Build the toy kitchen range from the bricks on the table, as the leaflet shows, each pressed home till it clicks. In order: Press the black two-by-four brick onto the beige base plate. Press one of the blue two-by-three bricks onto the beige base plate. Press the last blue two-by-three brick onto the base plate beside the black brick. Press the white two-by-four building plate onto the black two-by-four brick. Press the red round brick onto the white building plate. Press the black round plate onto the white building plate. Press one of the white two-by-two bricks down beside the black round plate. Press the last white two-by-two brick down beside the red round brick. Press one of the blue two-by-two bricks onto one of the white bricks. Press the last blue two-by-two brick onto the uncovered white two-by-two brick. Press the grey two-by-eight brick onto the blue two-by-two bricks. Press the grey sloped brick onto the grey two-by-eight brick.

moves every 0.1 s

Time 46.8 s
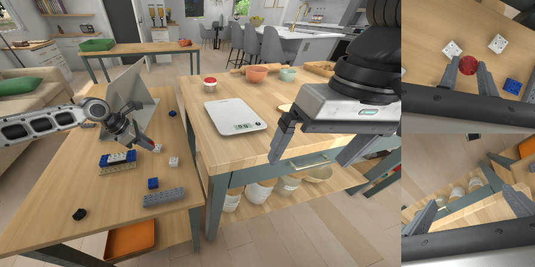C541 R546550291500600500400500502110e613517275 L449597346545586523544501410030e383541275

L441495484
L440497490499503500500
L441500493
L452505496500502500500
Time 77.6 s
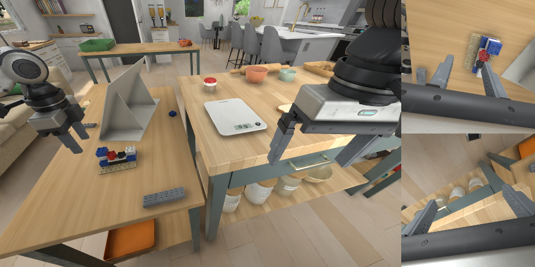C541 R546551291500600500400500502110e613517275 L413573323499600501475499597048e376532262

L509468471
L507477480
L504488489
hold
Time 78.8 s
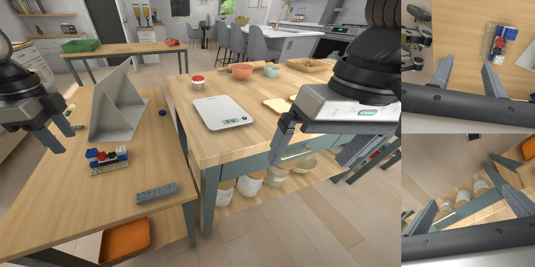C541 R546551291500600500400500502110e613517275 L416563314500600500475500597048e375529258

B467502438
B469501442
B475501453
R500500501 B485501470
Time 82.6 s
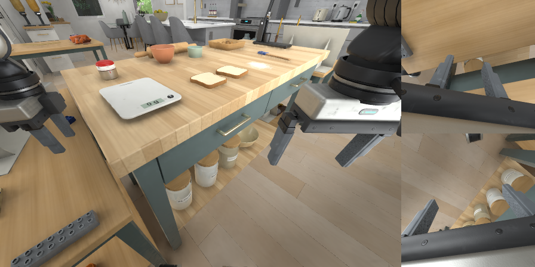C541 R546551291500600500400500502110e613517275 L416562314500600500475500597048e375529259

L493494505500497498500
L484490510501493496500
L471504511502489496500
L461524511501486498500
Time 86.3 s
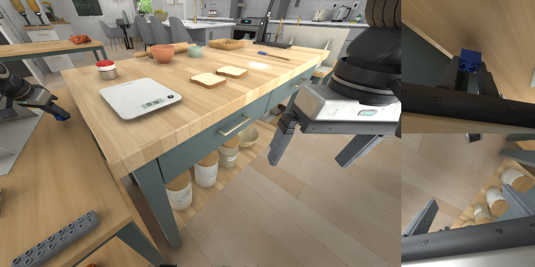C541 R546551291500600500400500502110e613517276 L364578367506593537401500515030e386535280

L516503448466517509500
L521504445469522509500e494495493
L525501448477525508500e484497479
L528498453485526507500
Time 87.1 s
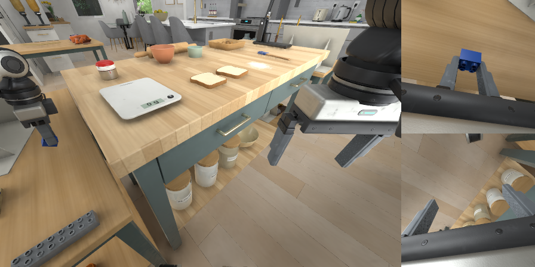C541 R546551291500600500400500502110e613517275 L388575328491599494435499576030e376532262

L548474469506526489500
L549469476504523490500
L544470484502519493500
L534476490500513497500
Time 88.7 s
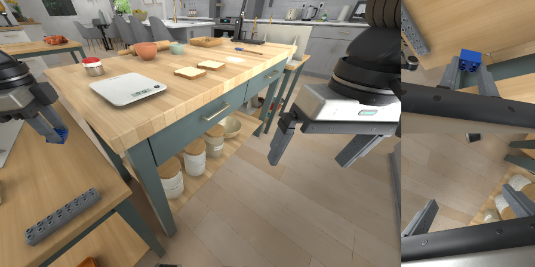C541 R546551291500600500400500502110e613517275 L413559316503600501469500595030e375529259

R501500499 B435503451
B434503450
B436503451
B439503454
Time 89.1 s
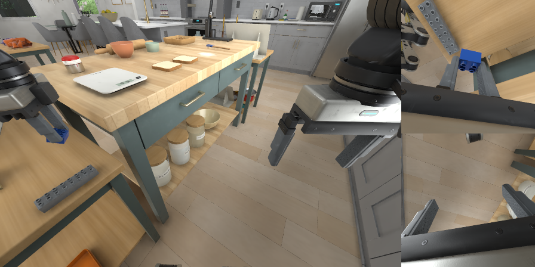C541 R546551291500600500400500502110e612517281 L413558316503600501469500595030e374529260

B445502458
B453501465
B464501472
L499501500 B475501481
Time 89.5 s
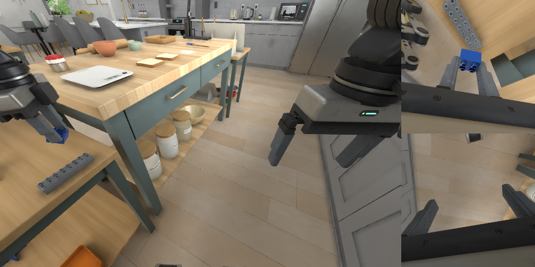C541 R546551291500600500400500502110e613517278 L413558317503600501469499595030e374530260

R499500501 B487501490
B495500495
B496500491
R500500501 B491500482
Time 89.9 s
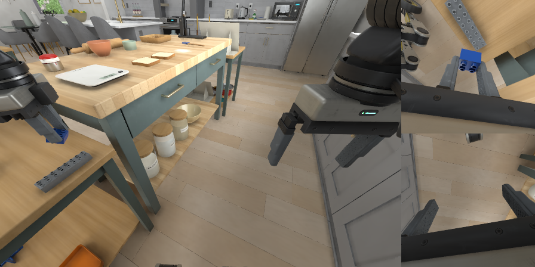C541 R546551291500600500400500502110e613517276 L413559316503600501469500595030e374529258

B484500473
R500500499 B478500464
B474501456
R501500499 L501499500 B470501448
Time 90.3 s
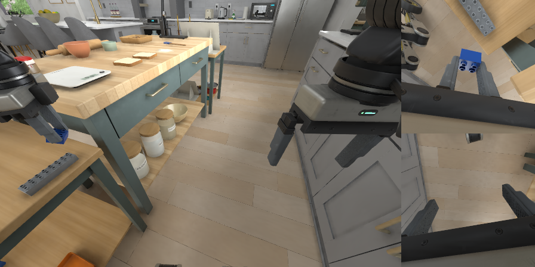C541 R546551291500600500400500502110e612517279 L413559316503600501469500595030e374530258

B466502441
B462502435
L500500500 B459503429
B457503425
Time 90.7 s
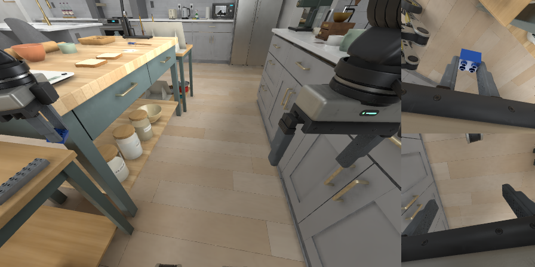C541 R546551291500600500400500502110e613517275 L413559316503600501469500595030e375529259

B455503421
L500500500 B454503419
B453504417
R500500500 B453504417
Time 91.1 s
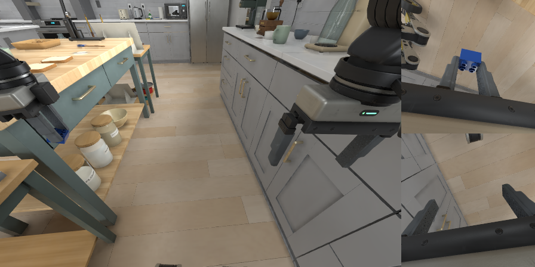C541 R546551291500600500400500502110e612517281 L413559317503600501469500595030e374529258

B453504417
B454504418
B455503421
B457503425
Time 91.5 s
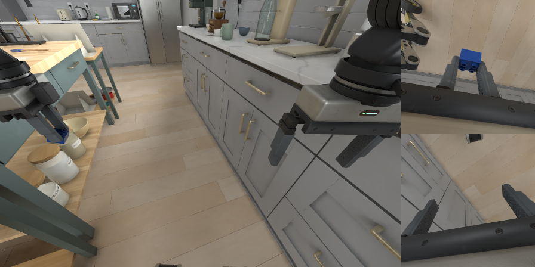C541 R546551291500600500400500502110e612517281 L413559317503600501469500595030e374529258

B459502430
B463502435
B466502441
B470502447
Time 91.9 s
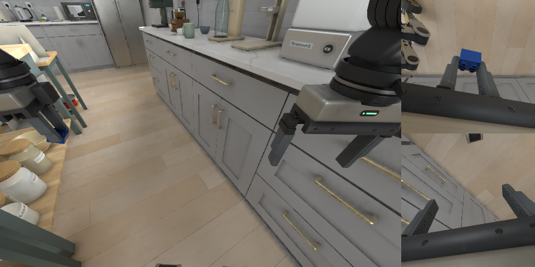C541 R546551291500600500400500502110e612517279 L413559317503600501469500595030e374529259

L499500500 B475501455
B480501464
R499500501 L499501500 B484500472
B489500481
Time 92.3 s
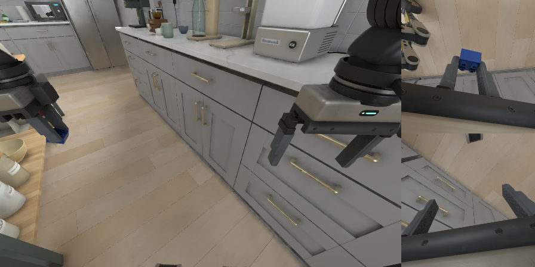C541 R546551291500600500400500502110e613517277 L413559316503600501469500595030e374530259

B495500490
L499500500 B496500495
B489500493
B477500485
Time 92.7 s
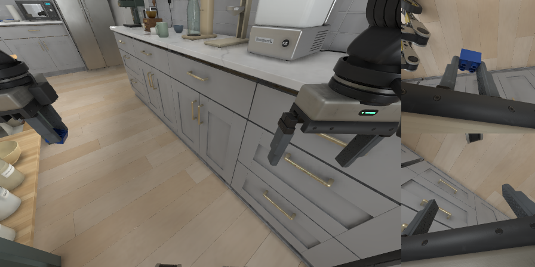C541 R546551291500600500400500502110e613517277 L413559316503600501469500595030e374529259

B465501476
L501499500 B455501469
B447502463
B440502459
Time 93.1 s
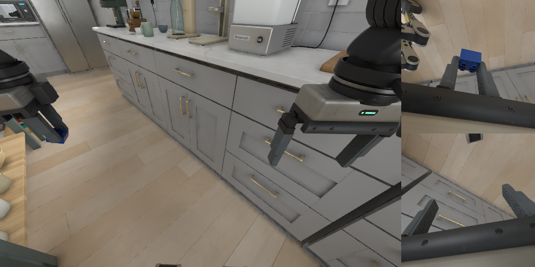C541 R546551291500600500400500502110e613517275 L413559316503600501469500595030e375529259

B436503455
B433503453
R500500500 B433503453
B434502454
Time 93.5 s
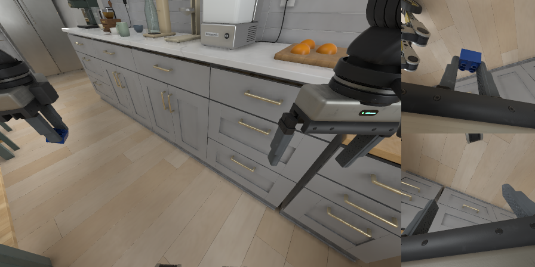C541 R546551291500600500400500502110e612517281 L413558316503600501469500595030e374530261

B438502457
B443502461
B451502466
B460502471
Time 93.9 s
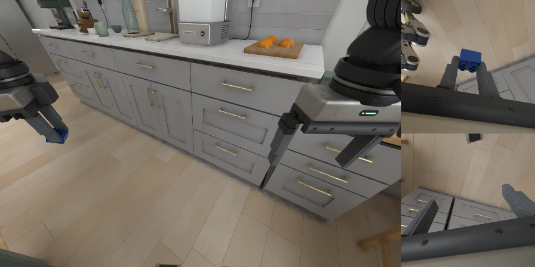C541 R546551291500600500400500502110e613517279 L413558317503600501469500595030e374530260

B470501478
B481500487
L499501500
B499500504
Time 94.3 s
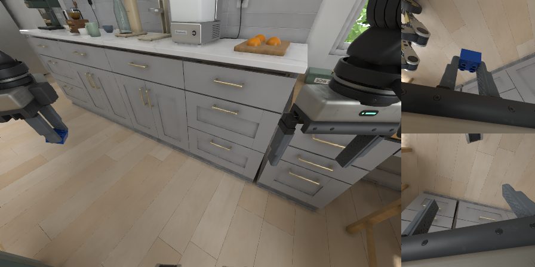C541 R546551291500600500400500502110e613517276 L413558316503600502469499595030e375530259

B501500513
R499500500 B500500522
B500500531
B499500540
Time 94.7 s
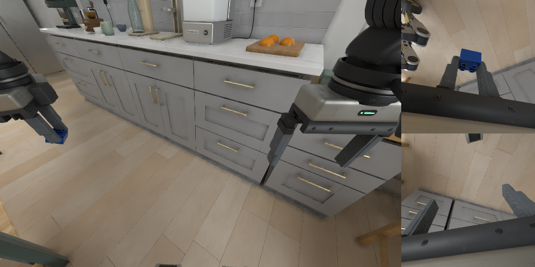C541 R546551291500600500400500502110e614517274 L413559316503600501469500595030e375530261

L499500499 B499500549
B499500557
B500500563
R499500501 B500500568
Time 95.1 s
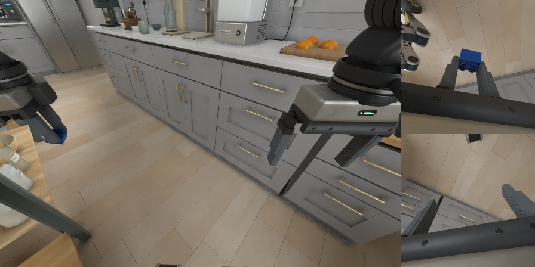C541 R546551291500600500400500502110e615517273 L413559316503600501469500595030e375530262

B500500573
B500500578
B500500581
L500500499 B500500582
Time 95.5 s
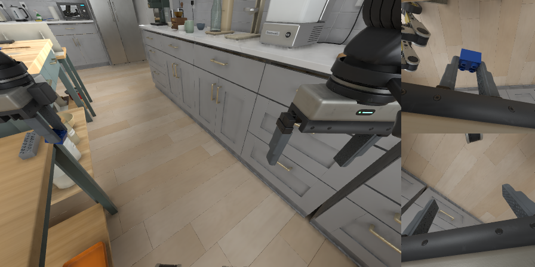C541 R546551291500600500400500502110e615517272 L413559316503600501469500595030e376530262

B500500583
B500500583
B500500581
B500500579
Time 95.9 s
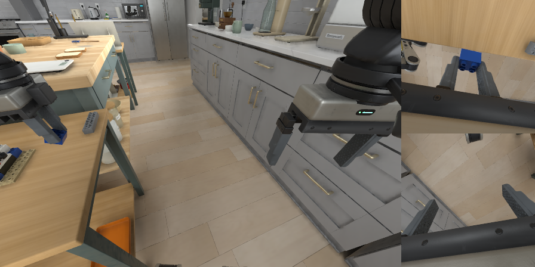C541 R546551291500600500400500502110e615517273 L413559316503600501469500595030e376530262

B500500575
B500500571
B500500565
L500500501 B500500558
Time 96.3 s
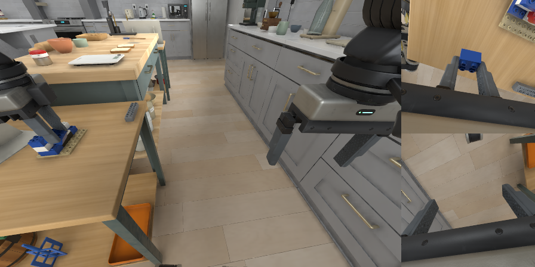C541 R546551291500600500400500502110e613517276 L413559316503600501469500595030e374530258

B500500551
R501500499 B500500543
B500500535
L501500500 B500500526
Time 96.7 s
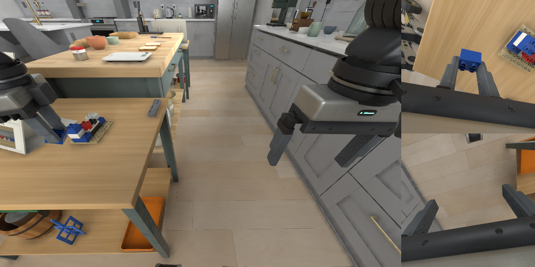C541 R546551291500600500400500502110e614517274 L413559316503600501469500595030e375530260

B500500517
L501500501
hold
hold
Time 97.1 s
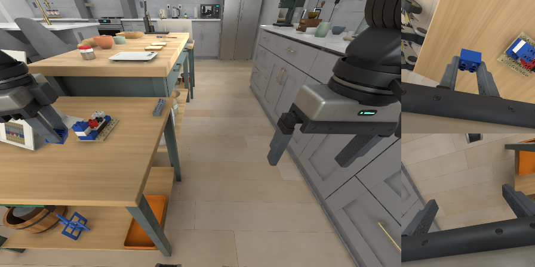C541 R546551291500600500400500502110e613517276 L413559316503600501469500595030e375530259

hold
L497490510501494498500
L494483522502486495500
L490488537504476491500
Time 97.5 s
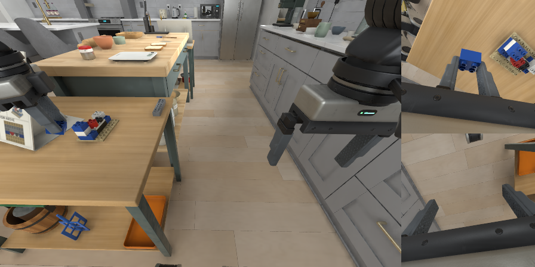C541 R546551291500600500400500502110e613517276 L411554323508600504456500590030e376529261

L487499549507468489500
L485507556509464489500
L485510558511463490500
L484511558513463492500
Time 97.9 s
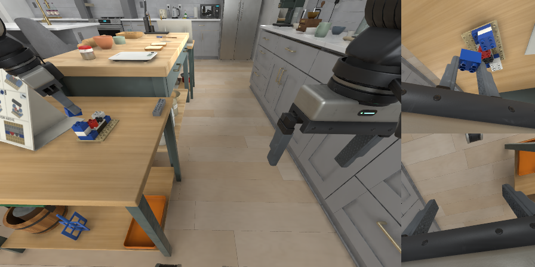C541 R546551291500600500400500502110e613517276 L406556343516597520421501562030e378530267

L484511557514463494500e506504512
L484512556514464495500e507503514
L486515552514467497500
L490519537510476499500
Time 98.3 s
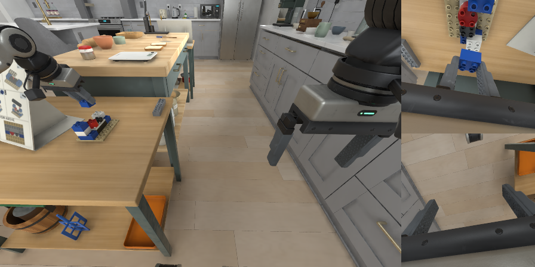C541 R546551291500600500400500502110e613517276 L398563368505589546401500510030e382532273

L494519521506486500500
L497512509504494500500
hold
hold
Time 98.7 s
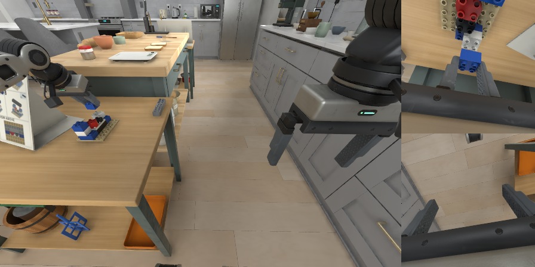C541 R546551291500600500400500502110e613517276 L397567372501586550400500502030e383535275

hold
L500505500
L500510500500499500500
L500512500
L500511500
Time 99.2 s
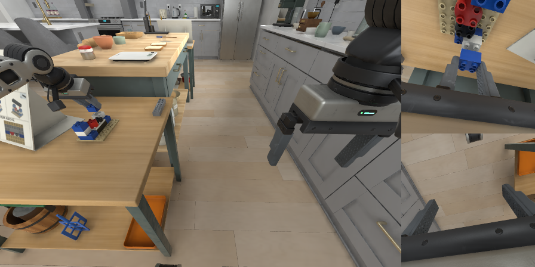C541 R546551291500600500400500502110e613517276 L397570372500586550400500501030e383536274

L500509501
L500507500
L500507500
L500507500
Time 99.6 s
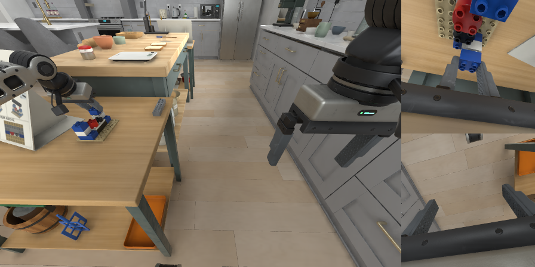C541 R546551291500600500400500502110e613517276 L397573372500586551400500501030e382537274

L500510500499500500500
L500512500
L500510500
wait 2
L500505500
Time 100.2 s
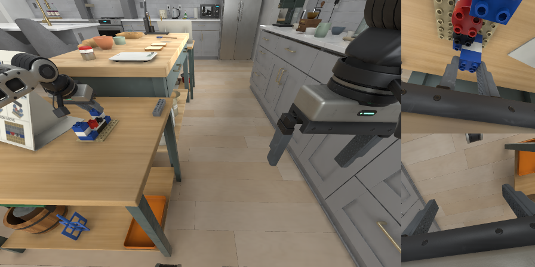C541 R546551291500600500400500502110e613517276 L397574372500586551400500501030e382537274

L500502500
L500501500
L500500500499500500518
hold
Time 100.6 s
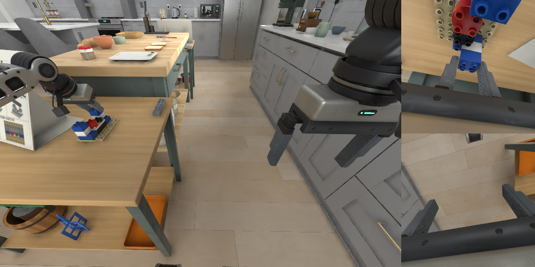C541 R546551291500600500400500502110e613517276 L397574372500586550400500501033e383537274

hold
hold
L500497500
L501485500500502500500
L504473500499505500500
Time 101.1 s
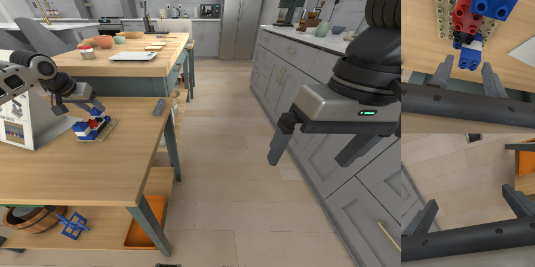C541 R546551291500600500400500502110e613517276 L398572372501587550400500502048e383536275

L514474498494517501500
L525483496490529502500
L530492495489536503500e517490523
L531498494489537505500e521491524
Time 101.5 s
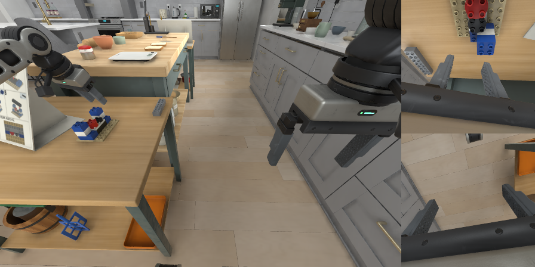C541 R546551291500600500400500502110e613517276 L406564370514592536407500537048e388532281

Re499499500 L530502495489537507500e525491525
L531504495490538508500
L529504496491538509500
L528504498493537510500
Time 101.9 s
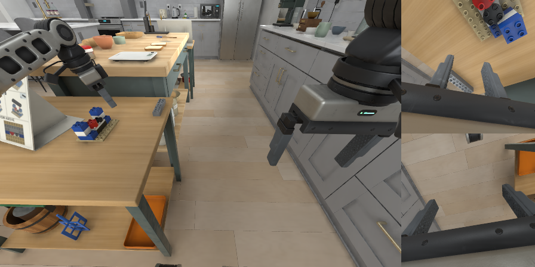C541 R546551291500600500400500502110e613517276 L418565368518597515436500577048e399529292

L527505502495537511500
L526504504496537512500
L524504507498537513500
L522504510500538513500
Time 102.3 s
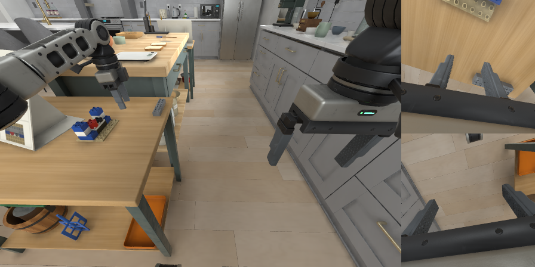C541 R546551291500600500400500502110e613517276 L430567370503600500492500600048e414527301

L521504513502538513500
L520504516503537512500e525495508
L518504519505537511500e520496507
L516504522506537511500e515498503
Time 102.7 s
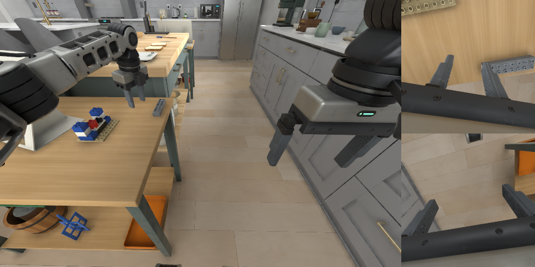C541 R546551291500600500400500502110e613517276 L438569377487599507546500589048e425525304

L515505524508538510500
L515504526509538509500
L513505527510537507500
L514505528511537506500
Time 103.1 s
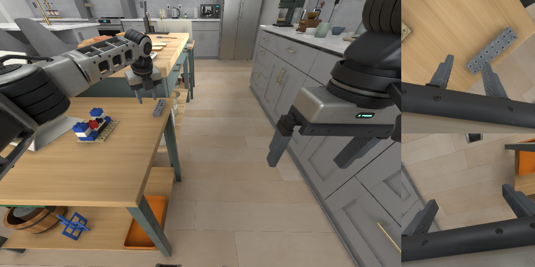C541 R546552291500600500400500502110e613517275 L445571387483595528586500551048e427527305

L513507527512536504500
L512509525512534503500
L508512520509526501500
L506512513506517500500
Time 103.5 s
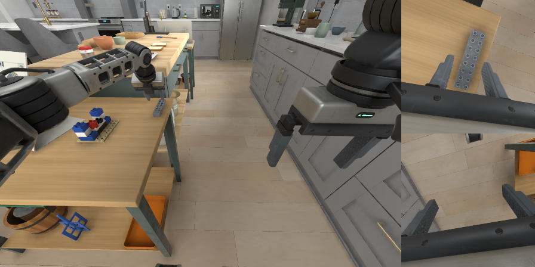C541 R546551291500600500400500502110e613517275 L450575398497588547600500506048e425532305

L503508506504509500500
L501503502
hold
hold
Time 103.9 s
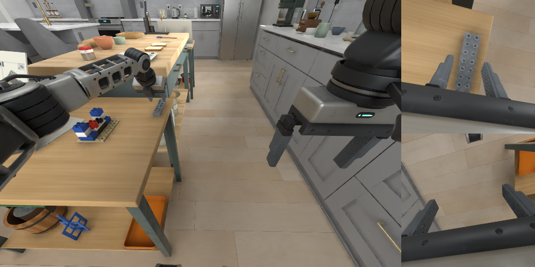C541 R546551291500600500400500502110e613517275 L450577399500586550600501498048e424533305

L501509501
L501517502499501499500
L501521501
L501518500500500500500
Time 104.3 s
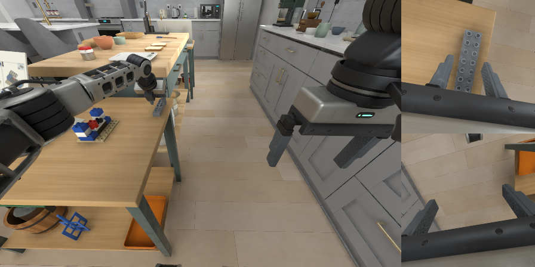C541 R546552291500600500400500502110e613517275 L451581400502587550600500498048e425536305

L501513500
L500507500500500500460
L500502500500500500460
L500500500500500500469
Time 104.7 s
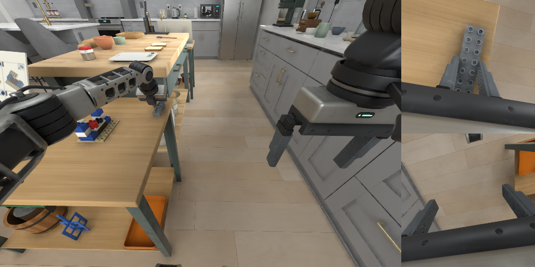C541 R546551291500600500400500502110e613517275 L451586400501587550600500498030e425538305

hold
L499498500
L497485498e493488499
L492471493e483483495
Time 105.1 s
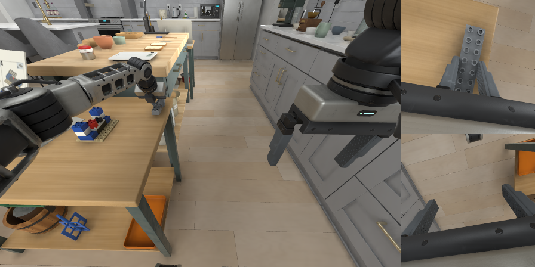C541 R546550291500600500400500502110e613516275 L450581399501587550600500498030e424535304

L478467480
L463471468
L454479460
L452484457
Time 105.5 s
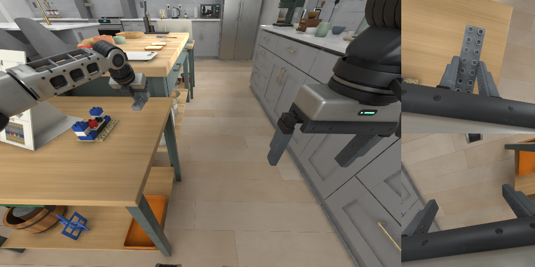C541 R546551291500600500400500502110e613517275 L435570385501586550600500498030e404530296

L451488457
L451487457500499500500
L451487457
L452487457e465496452
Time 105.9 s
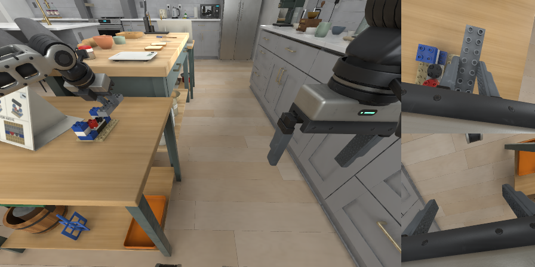C541 R546551291500600500400500502110e613517275 L414565367501586551600500499030e385530277

L452490458e470496451
L455494460
L467504470
L480512482
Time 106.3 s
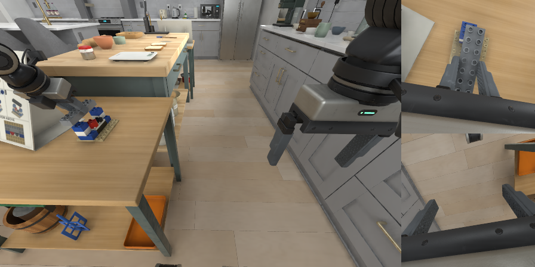C541 R546551291500600500400500502110e613517276 L399563353501586551600500499030e375530259

L491511493
hold
hold
hold
L500500508500499500500
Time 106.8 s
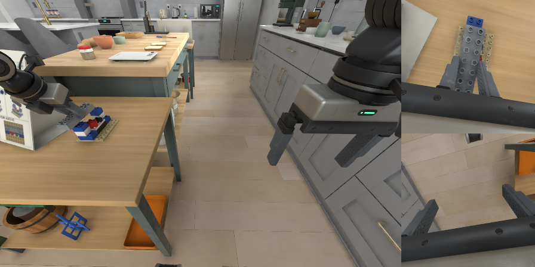C541 R546551291500600500400500502110e613517275 L397566351501586550600500498030e374530256

L501500516
L501500519
L501500517
L500503511
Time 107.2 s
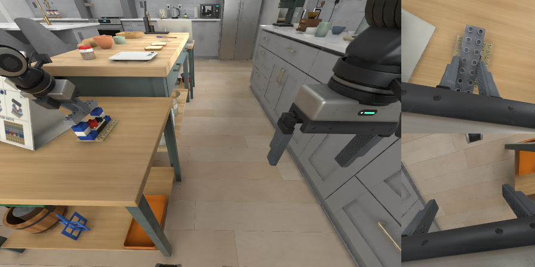C541 R546551291500600500400500502110e613517276 L397566358500587550600500499030e376530263

L500505505
L500506500
L501506500
L500507500
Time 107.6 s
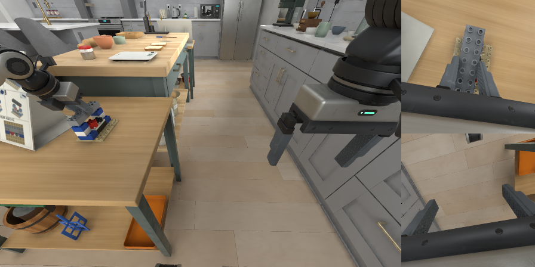C541 R546551291500600500400500502110e613517276 L397568359500586550600500499030e376531263

L500508500
L500511500
L500515500
L500515500
